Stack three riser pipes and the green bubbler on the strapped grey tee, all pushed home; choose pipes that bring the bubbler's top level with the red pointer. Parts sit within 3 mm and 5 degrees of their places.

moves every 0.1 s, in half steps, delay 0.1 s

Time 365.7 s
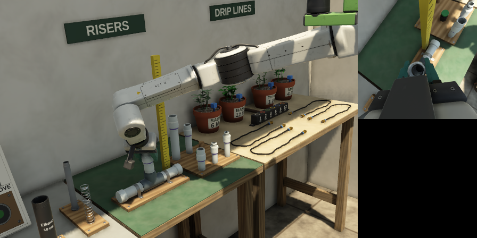C519 R466627517509577563599499487038e536551497

hold
R501510498
R501496498
R501478498
R501462498
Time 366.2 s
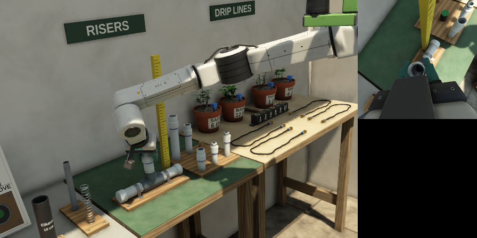C519 R466627517509577563599500486038e536551499

R500456498
R500478500
R500490502
hold
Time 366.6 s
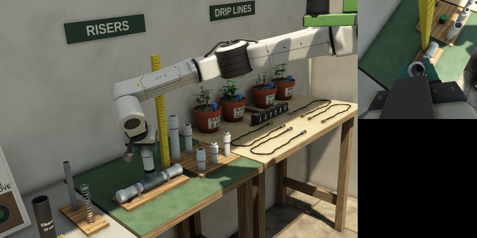C519 R466620516508577563599500487038e536547501

R500498500
hold
hold
R500500502494500501500
R501502504490500502500
